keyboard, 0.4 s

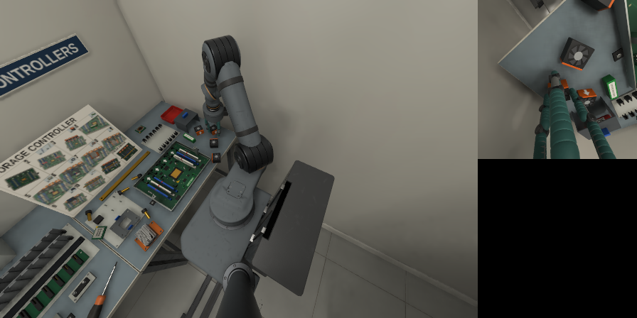R -140 719 621, -9 99 13, -39 8 -92, 54. Base. Camera 752, 0 86 51, 100 0 0

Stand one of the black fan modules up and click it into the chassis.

> a12 r39 s20 k2 q13 l16 x7
